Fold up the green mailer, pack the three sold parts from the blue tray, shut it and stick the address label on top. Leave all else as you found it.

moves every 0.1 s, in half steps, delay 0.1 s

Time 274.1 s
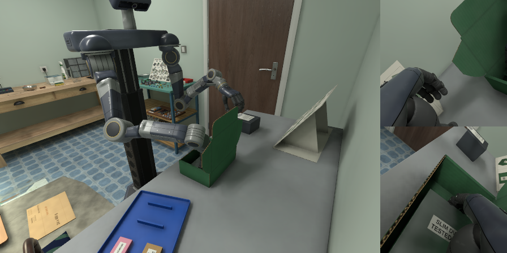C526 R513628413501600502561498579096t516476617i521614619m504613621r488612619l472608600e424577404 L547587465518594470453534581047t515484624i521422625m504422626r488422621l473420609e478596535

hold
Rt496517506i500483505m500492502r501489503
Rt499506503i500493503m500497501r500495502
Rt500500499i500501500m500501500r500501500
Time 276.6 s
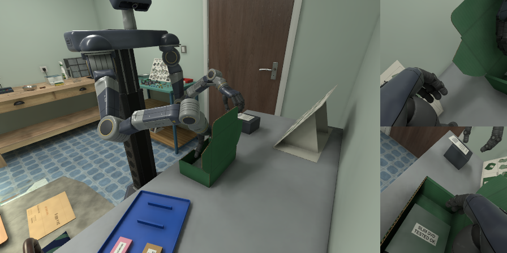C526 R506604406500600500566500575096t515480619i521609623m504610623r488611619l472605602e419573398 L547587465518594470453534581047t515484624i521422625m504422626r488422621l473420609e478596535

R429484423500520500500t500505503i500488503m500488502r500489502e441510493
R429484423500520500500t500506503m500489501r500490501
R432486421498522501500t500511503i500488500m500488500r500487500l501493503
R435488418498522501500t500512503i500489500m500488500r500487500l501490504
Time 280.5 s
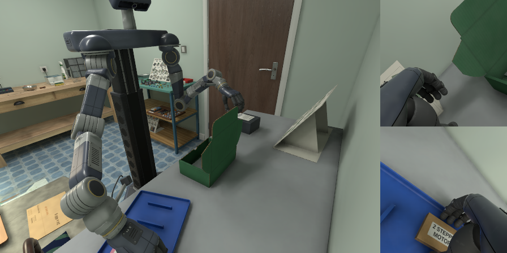C526 R465627316500600500596500472056t515511625i521582625m504582625r488583621l473585609e405565388 L547587465518594470453534581047t515484624i521422625m504422626r488422621l473420609e478596535

hold
Rt500500499
Rt500508499i500492500m500492500r500492500l500492500
Rt500512500i500488500m500488500r500488500l500489500
Rt500511500i500488500m500489500r500489500l500490500
Rt500510498i500497499m500500499r500499500l500499500
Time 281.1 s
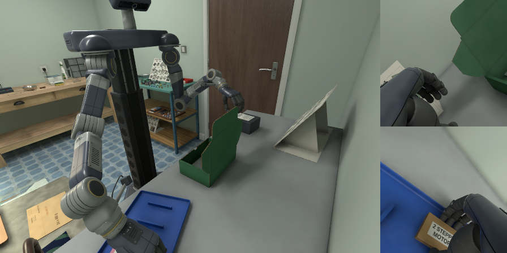C526 R465627316500600500596500472044t515515625i521575626m504574626r487574622l473574609e405565388 L547587465518594470453534581047t515484624i521422625m504422626r488422621l473420609e478596535

Rt501525494i499493498m500499498r500498500
Rt502534490i499488497m500495498r500497499
Rt502530491i499485497m500493498
Rt501531491i500481496m500489498r501495499l500497500
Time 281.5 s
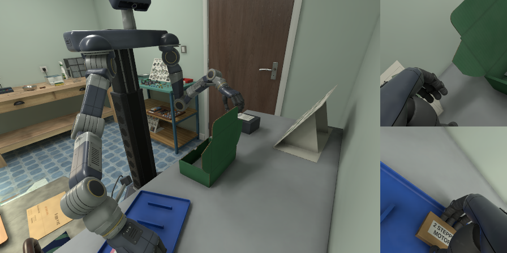C526 R465627316500600500596500472042t516520624i521577625m504577625r487576622l473576609e405566388 L547587465518594470453534581047t515484624i521422625m504422626r488422621l473420609e478596535

hold
hold
hold
R498478504
R501456507
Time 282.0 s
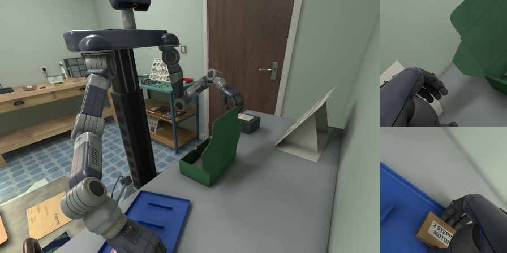C526 R464625316500600500596500472042t516519624i521576625m504576625r488575622l473573609e404566388 L547587465518594470453534581047t515484624i521422625m504422626r488422621l473420609e478596535

R509444521
R518446539499502498500
R525448551500506500500
R530450560500506500500
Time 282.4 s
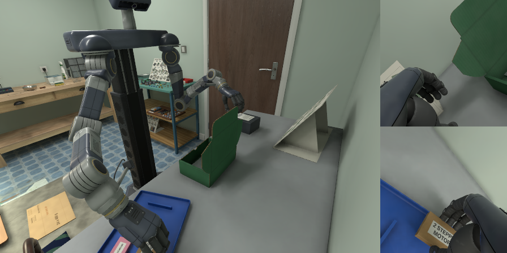C526 R468614323500600500595500470041t516519624i521576625m504576625r488575622l473573609e399570392 L547587465518594470453534581047t515484624i521422625m504422626r488422621l473420609e478596535

R529454566500506500500e486520518
R528460567502506499500t500532490i499482496e488518517
R526466571502508499500
R524472578500512500500
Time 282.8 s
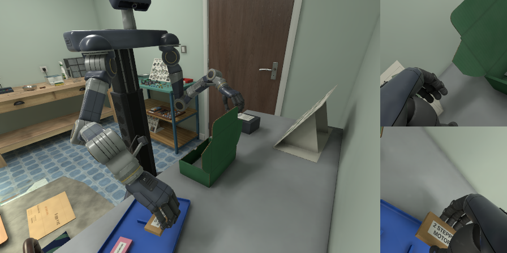C526 R474605338501600500594499465041t516519624i521576625m504576625r488575622l473573609e396576397 L547587465518594470453534581047t515484624i521422625m504422626r488422621l473420609e478596535

R521480588500516500500
R519488595501520502500
R517496599501522502500
R518500600502522499500
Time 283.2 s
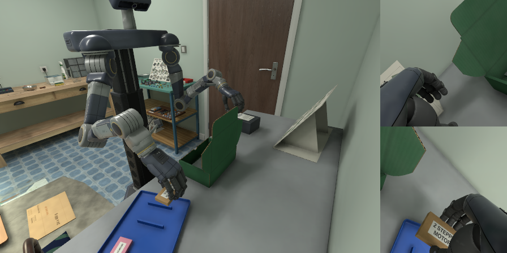C526 R479602358500600500587500451041t516519624i521576625m503576625r488575622l473573609e396584407 L547587465518594470453534581047t515484624i521422625m504422626r488422621l473420609e478596535

R524502598502520499500t499531490m501490497r500495499
R530502596501520502500e515518532
R539502591e519510518
R548502587500504500500e525504509
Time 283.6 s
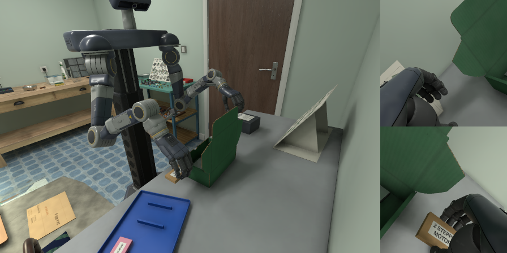C526 R486603379500600500580500440041t515519624i521576625m504576625r487575622l473573609e400589416 L547587465518594470453534581047t515484624i521422625m504422626r488422621l473420609e478596535

R556504583e532498498
R560504580
R564504577
R566504578
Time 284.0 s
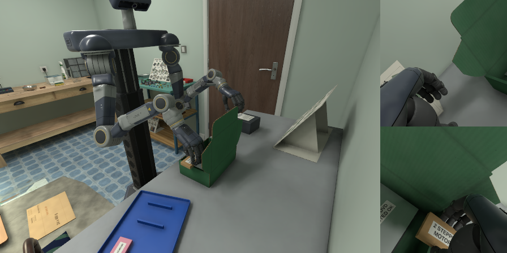C526 R499604397500600500579500439041t515519624i521576625m504576625r487575622l473573609e408588415 L547587465518594470453534581047t515484624i521422625m504422626r488422621l473420609e478596535

R566502578
R564504577
R562504576e563478493
R559502571e563476496
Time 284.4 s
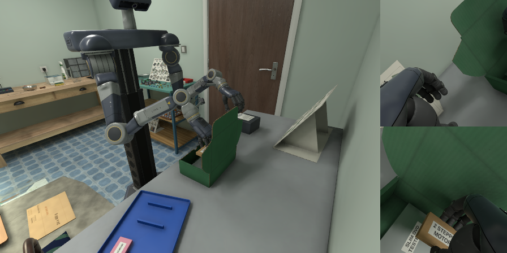C526 R514605414500600500579500439041t515519624i521576625m504576625r487575622l473573609e422584413 L547587465518594470453534581047t515484624i521422625m504422626r488422621l473420609e478596535

R543500555
R529500536
R514500517
hold
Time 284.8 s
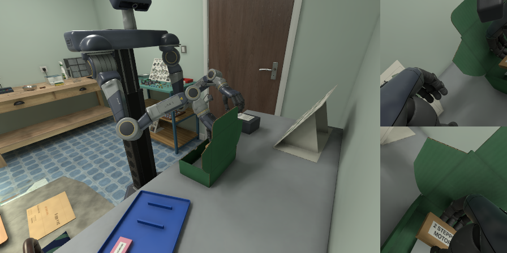C526 R522606423500600500579500439041t515519624i521576625m504576625r487575622l473573609e431581414 L547587465518594470453534581047t515484624i521422625m504422626r488422621l473420609e478596535

hold
hold
hold
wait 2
R496500498
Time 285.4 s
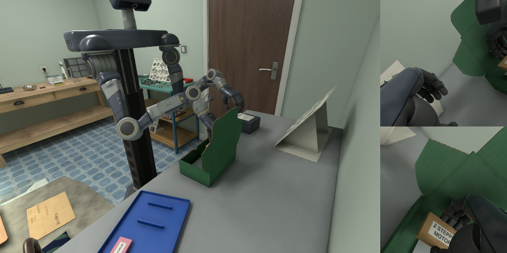C526 R522606423500600500579500439041t515519624i521576625m504576625r487575622l473573609e430581414 L547587465518594470453534581047t515484624i521422625m504422626r488422621l473420609e478596535

hold
hold
hold
R497518502
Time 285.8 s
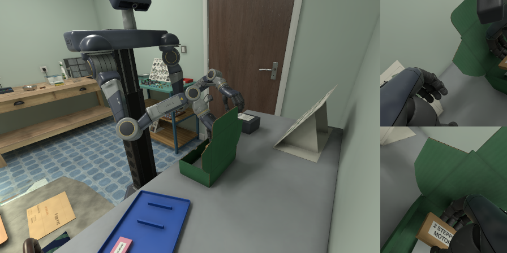C526 R521606423500600500579500439041t515519624i521576625m504576625r487575622l473573609e430581414 L547587465518594470453534581047t515484624i521422625m504422626r488422621l473420609e478596535

R497538502t501531491i500483497
R496552501
R496558501
R496550501
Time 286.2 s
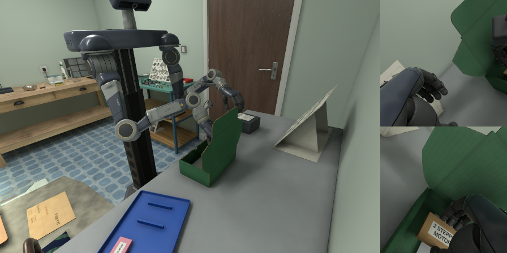C526 R521617423500600500579500439042t515519624i521576625m504576625r487575622l473573609e426585417 L547587465518594470453534581047t515484624i521422625m504422626r488422621l473420609e478596535

R496538501
R497528500
R498522501e496500498
R498512501
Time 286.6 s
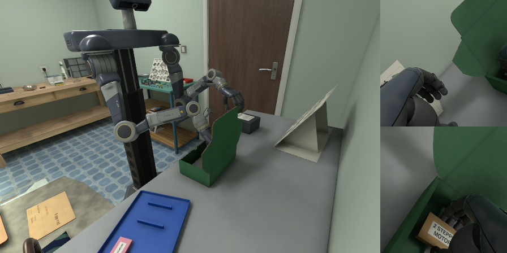C526 R521624423500600500579500439042t515519624i521576625m504576625r487575622l473573609e424586418 L547587465518594470453535581047t515484624i521422625m504422626r488422621l473420609e478596535

hold
R497500500
hold
Rt501523495i500488498m500493499r500496499
Rt500508499i500496500m500498500r500499500
Rt500499500i500501500m500501500r500501500l500501500
Rt500498500i500502500m500502500r500502500l500503500
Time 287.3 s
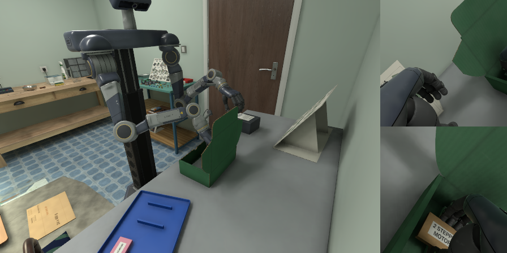C526 R521625423500600500579500439044t515518624i521576626m504576625r487576622l473573609e424586418 L547587465518594470453534581047t515484624i521422625m504422626r488422621l473420609e478596535

Rt500498500i500503500m500503500r500503500l500504500
Rt500497500i500504500m500504500r500504500l500505500
Rt500493500i500507500m500508500r500505500l500509500
Rt500494500i500507500m500508500
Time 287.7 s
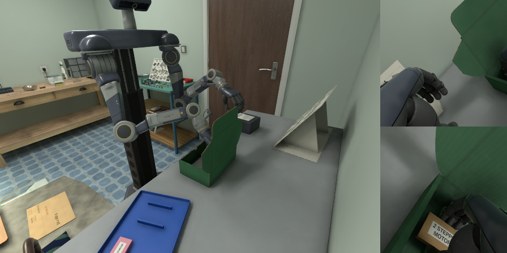C526 R521625423500600500579500439051t515514624i521580626m504580625r487580622l472578610e424586418 L547587465518594470453534581047t515484624i521422625m504422626r488422621l473420609e478596535

Rt500498500i500505500m500506500
Ri500501500m500504500
R498494501i500497500m500499500
R498474501t500505500i500499500m500499500
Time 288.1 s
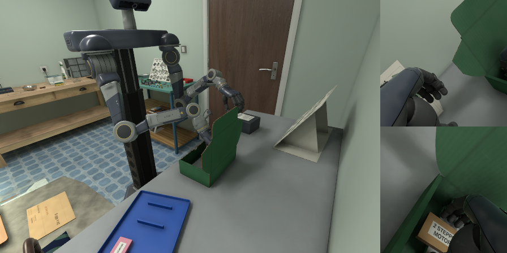C526 R521625423500600500579500439061t515511624i521586626m504587625r487583622l472584610e424586418 L547587465518594470453534581047t515484624i521422625m504422626r488422621l473420609e478596535

R499450498t501510500i500497500m500497500
R496428495t501514499i500495500m500496500
R488418492t500496500i500499500m500497500
R472434471500498500500
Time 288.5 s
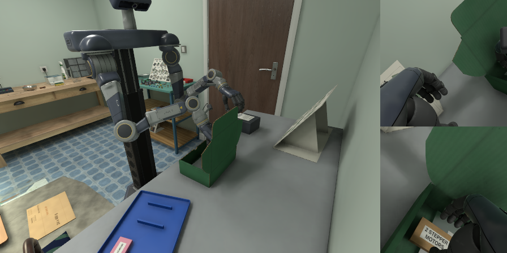C526 R520612422500600500579500439045t516522624i521581626m504583625r487583622l472584610e427584416 L547587465518594470453534581047t515484624i521422625m504422626r488422621l473420609e478596535

R452458449500496500500e464504480
R438476434500494500500e444512483
R432486427500494500500e437516494
R430488425501494502500
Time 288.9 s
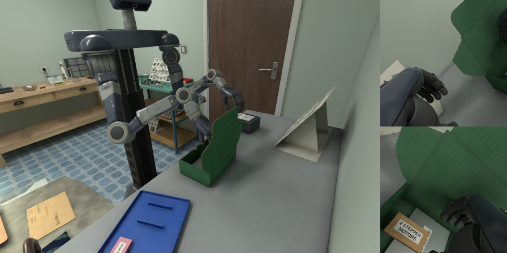C526 R510604410501600500581499442056t515512624i521583626m504582625r487583622l472585610e415586413 L547587465518594470453535581047t515484624i521422625m504422626r488422621l473420609e478596535

R432488427501494502500
R432488427500494500500
R432488424498494501500
R432490424498494501500e457500501
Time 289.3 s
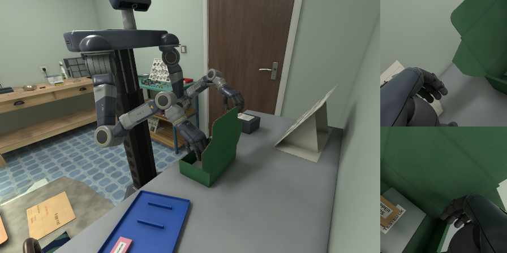C526 R494601393501600500584500446056t515512624i521583626m504582625r487583622l472585610e403589415 L547587465518594470453535581047t515484624i521422625m504422626r488422621l473420609e478596535

R434492422500494500500e459498497
R435496421500492500500e465496494
R438502419500488500500
R440504418500488500500
